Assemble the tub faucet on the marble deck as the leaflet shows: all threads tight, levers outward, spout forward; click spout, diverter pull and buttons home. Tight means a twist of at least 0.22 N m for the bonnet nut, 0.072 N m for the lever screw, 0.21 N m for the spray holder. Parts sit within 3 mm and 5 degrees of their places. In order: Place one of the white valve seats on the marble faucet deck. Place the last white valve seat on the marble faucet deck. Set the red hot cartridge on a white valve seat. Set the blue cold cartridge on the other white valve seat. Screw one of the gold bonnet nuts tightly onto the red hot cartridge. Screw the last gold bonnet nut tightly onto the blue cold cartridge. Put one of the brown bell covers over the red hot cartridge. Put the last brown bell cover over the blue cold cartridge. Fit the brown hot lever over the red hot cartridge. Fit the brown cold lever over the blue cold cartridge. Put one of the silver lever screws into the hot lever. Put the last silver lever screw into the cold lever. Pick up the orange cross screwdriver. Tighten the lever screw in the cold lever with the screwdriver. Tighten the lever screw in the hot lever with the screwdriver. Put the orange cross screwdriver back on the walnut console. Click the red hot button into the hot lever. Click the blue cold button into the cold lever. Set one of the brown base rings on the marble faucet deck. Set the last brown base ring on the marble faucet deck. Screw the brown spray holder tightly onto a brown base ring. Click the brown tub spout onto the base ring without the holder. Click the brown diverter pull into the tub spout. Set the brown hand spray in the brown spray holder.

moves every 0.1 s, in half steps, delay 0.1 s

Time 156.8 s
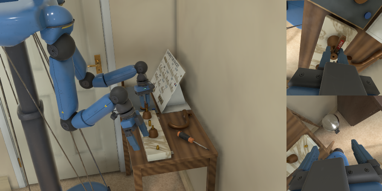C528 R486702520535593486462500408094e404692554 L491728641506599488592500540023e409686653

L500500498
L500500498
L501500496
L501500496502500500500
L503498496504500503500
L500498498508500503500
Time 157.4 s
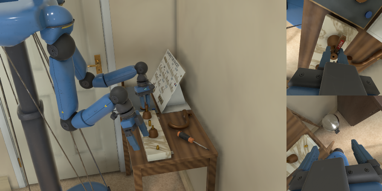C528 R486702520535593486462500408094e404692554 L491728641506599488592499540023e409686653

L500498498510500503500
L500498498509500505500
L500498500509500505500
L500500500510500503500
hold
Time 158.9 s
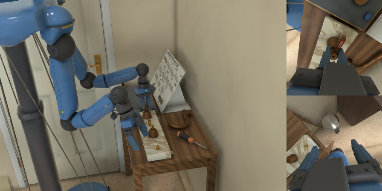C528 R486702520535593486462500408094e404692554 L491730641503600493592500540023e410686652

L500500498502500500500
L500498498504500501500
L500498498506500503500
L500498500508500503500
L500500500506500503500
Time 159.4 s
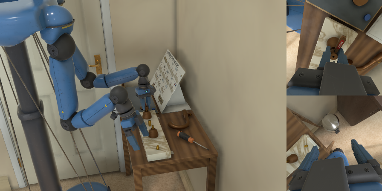C528 R486702520535593486462500408094e404692554 L491730641502600497592500540023e411685651

L498502500506500503500
hold
hold
L500506500
L500512500
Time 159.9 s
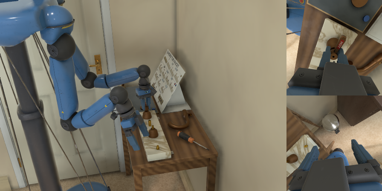C528 R486702520535593486462500408094e404692554 L491731641500600500592500540023e412685651

L500510500
hold
hold
L498502500500500500510
hold
hold
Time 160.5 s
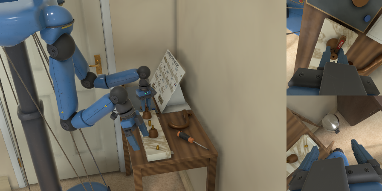C528 R486702520535593486462500408094e404692554 L491732641500600500592500540023e412685651

hold
L500500500
hold
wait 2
L500492500
L500486500
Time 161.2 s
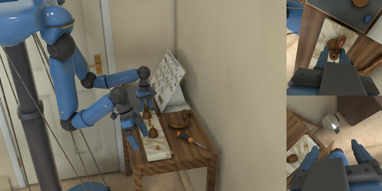C528 R486702520535593486462500408094e404692554 L491733641500600500592500540033e412685651

L500480500
L499474504
L499466518500502500500
L498466538500506500500
L497490572500512500500
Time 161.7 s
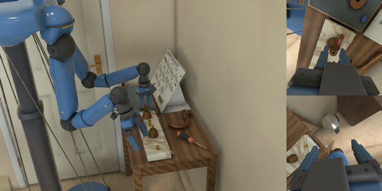C528 R486702520535593486462500408094e404692554 L491726642501600500592500539033e413685651

L497516605500518500500
L497528619500522500500
L494530620500522500500
L495530618502520500500
L497528619502520500500
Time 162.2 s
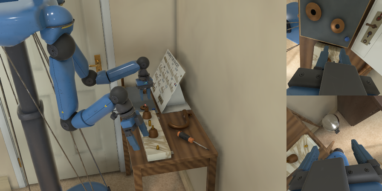C528 R486702520535593486462500408094e404692554 L490729670501600499597500523033e412685659

L497528619502522500500
L497528619502522500500
L496528621502520500500
L498528621500520500500
L497528619500522500500
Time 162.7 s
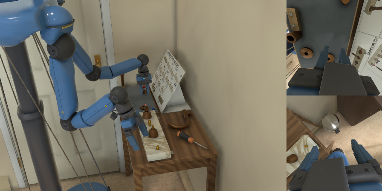C528 R486702520535593486462500408094e404692554 L489738703500600500600500503033e416682671

L497526613502520498500
L498520593502516498500
L498514566502512500500
L501506535
L501500508
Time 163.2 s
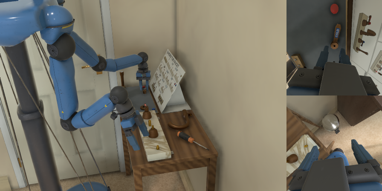C528 R486702520535593486462500408094e404692554 L489744730500600499599500487033e423674686

L500498500
hold
L500504500
L500522498500498500500
L500538498500494500500
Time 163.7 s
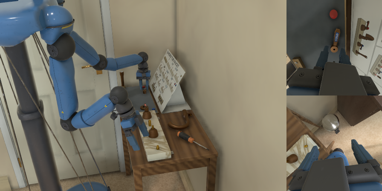C528 R486702520535593486462500408094e404692554 L489745731500600500599500486033e424673686

L502530498
L500514498
L500504500
hold
hold
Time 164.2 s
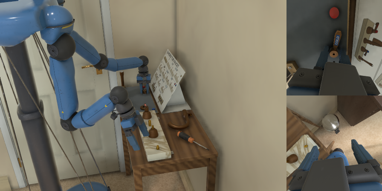C528 R486702520535593486462500408094e404692554 L489751731500600500599500489033e425672687

L500498500500500500467
hold
hold
hold
hold
hold
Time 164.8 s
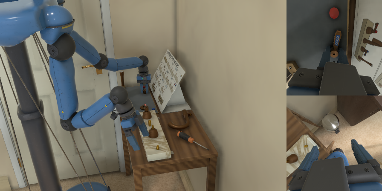C528 R486702520535593486462500408094e404692554 L489751731500600500599500489024e425672687

hold
hold
L506484473498516500500
L515466442498534498500
L523458414498548498500
L528460395498560500500
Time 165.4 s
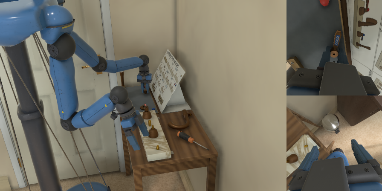C528 R486702520535593486462500408094e404692554 L491746722501600499596499472024e423675683

L529462387498564500500
L531462385496566499500
L531462387496566497500
L531462387496566497500
L529462387496566497500
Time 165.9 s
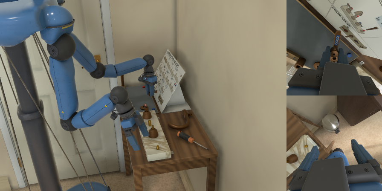C528 R486702520535593486462500408094e404692554 L499736691501600497561497421024e422679670

L531462385497564495500
L529468383497564495500
L527472385497566495500
L525478382497566495500
L526484380497566495500
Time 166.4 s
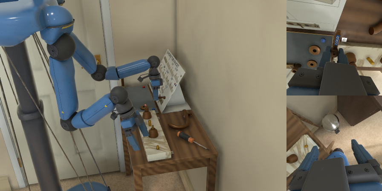C528 R486702520535593486462500408094e404692554 L507727659501600494502494400024e426678659

L524490380497566493500
L522494380497564493500
L518496379497564493500
L516498379497566492500
L502498379497568492500
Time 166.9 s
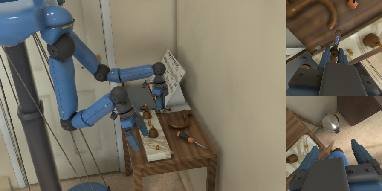C528 R486702520535593486462500408094e404692554 L512725625501600490442493419024e433673646

L485498381497570492500
L464498388498572490500
L446498399498568490500
L445498423497554493500
L453498449499538496500
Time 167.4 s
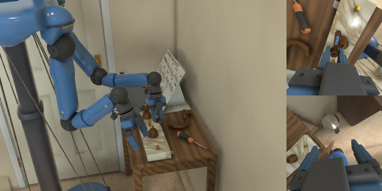C528 R486702520535593486462500408094e404692554 L504725595503599487404499471024e430673634

L475500476498520498500
L493500495
hold
hold
hold
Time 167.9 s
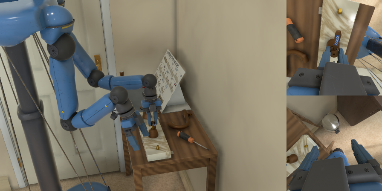C528 R486702520535593486462500408094e404692554 L499725590502599486401500484024e426675632

hold
L498506512
L497512522
L498512516
L499506506
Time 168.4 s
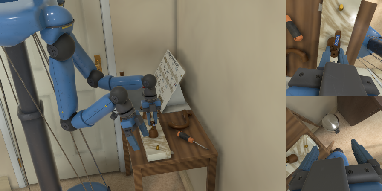C528 R486702520535593486462500408094e404692554 L499727593502599486401500484024e425676633

L500502500
L501500496
hold
L499500496
L499500496502502500500
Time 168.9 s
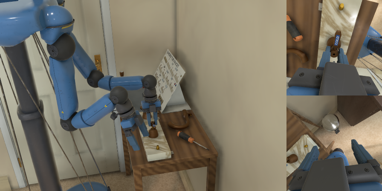C528 R486702520535593486462500408094e404692554 L499728592502599486401500484024e425676634

L500498498504502501500
L500498498508500501500
L498498498512500502500
L500500498512500502500
L500500500510500501500
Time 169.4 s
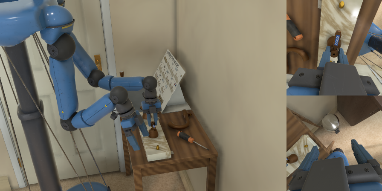C528 R486702520535593486462500408094e404692554 L499728592501600494401500485024e426674631

L498500500508500501500
L498500502506500501500
L500500502
hold
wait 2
L500504500492500499500
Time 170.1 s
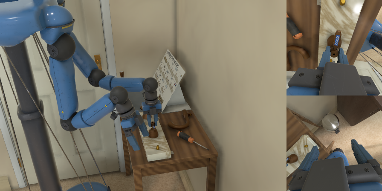C528 R486702520535593486462500408094e404692554 L499728592501600500401500485024e428673629

L500506502486500498500
L499506504490500499500
L500504502
L498502500
hold
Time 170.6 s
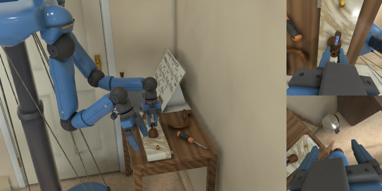C528 R486702520535593486462500408094e404692554 L499730592501600492401500485024e426674632

L500500498502500500500
L500500498504500501500
L500498498506500501500
L498500500506500501500
L500500500506500501500
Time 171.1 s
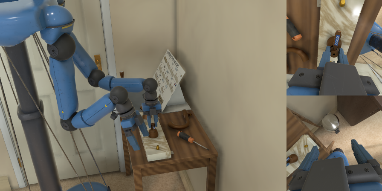C528 R486702520535593486462500408094e404692554 L499730592501600496401500485024e427674630

L500502500506500501500
hold
hold
hold
L500506500
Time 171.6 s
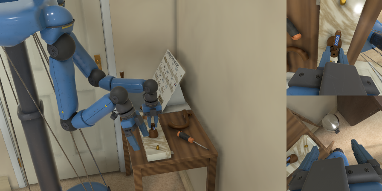C528 R486702520535593486462500408094e404692554 L499730592500600500401500485024e428673629

L500512500
L498510500
hold
hold
L500502500500500500510
hold
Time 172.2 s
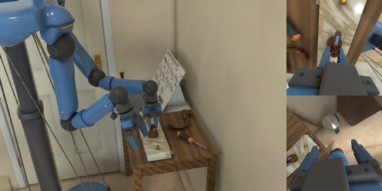C528 R486702520535593486462500408094e404692554 L499732592501600500401501485024e428673629

hold
hold
hold
hold
L498494502
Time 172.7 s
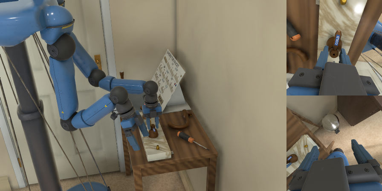C528 R486702520535593486462500408094e404692554 L499732592501600500401501485034e428673629

L498486500
L500480500
L500474502500500500484
L497458508
L491446519500498500500
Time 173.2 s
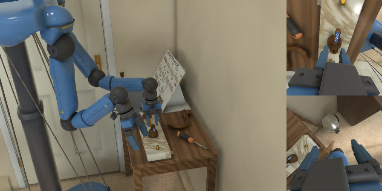C528 R486702520535593486462500408094e404692554 L499727593501600500401501485034e427673629

L480466554500490500500
L466496590500486502500
L460512609500484502500
L459516611502484500500
L460518609502484500500
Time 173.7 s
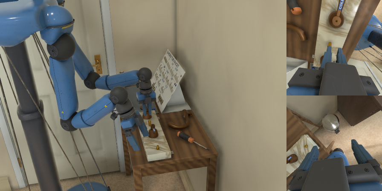C528 R486702520535593486462500408094e404692554 L492723613501600499403501474018e419680639

L458518607500484502500
L460518607500484502500
L460518607502484500500
L460516609502484500500
L460516609502484500500
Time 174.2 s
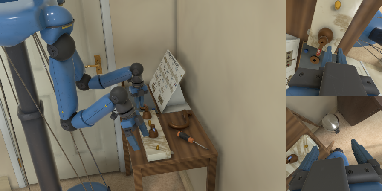C528 R486702520535593486462500408094e404692554 L480727643501600499409500460018e405688651

L460518609502484500500
L460518607502484500500
L460516607502484500500
L460516607500484500500
L460516607500484500500
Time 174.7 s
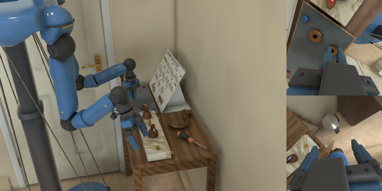C528 R486702520535593486462500408094e404692554 L469732673501600500416500446018e393691658

L460518609502484502500
L462518610502484502500
L462516610502484500500
L462520604502484500500
L468526590502484500500
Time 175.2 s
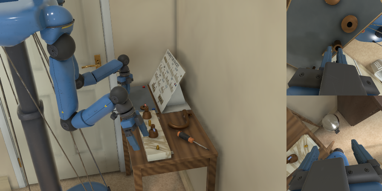C528 R486702520535593486462500408094e404692554 L458737703500600499425500434018e391691662

L479538560
L492544529
L499528508
L502508500
hold
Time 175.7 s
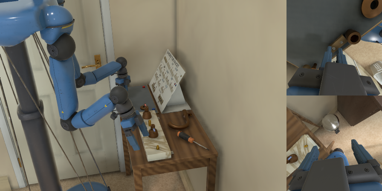C528 R486702520535593486462500408094e404692554 L454745714500600500429500430018e391690665

hold
L502512502
L502522502
L502518500
L500508500
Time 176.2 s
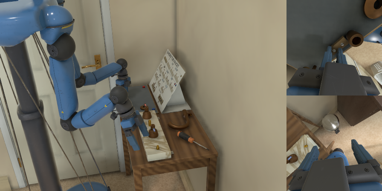C528 R486702520535593486462500408094e404692554 L455748714500600500429500430018e392690666

L500502500
hold
L500500498500500500489
hold
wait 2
L500500500
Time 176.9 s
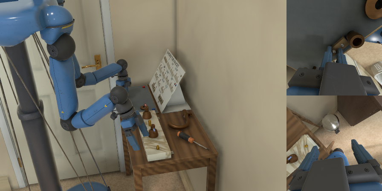C528 R486702520535593486462500408094e404692554 L455749714500600500429500430015e392690665

hold
hold
L500500500500500500497
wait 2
L500496500
L500490500
L500484500
L500480498500498500500
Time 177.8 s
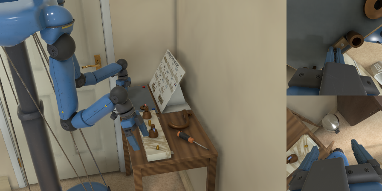C528 R486702520535593486462500408094e404692554 L455748714500600500429500430008e392690665

L504466488500486500500
L512452475500472500500
L523460453498446500500
L534476432496420497500
L538482421494408499500
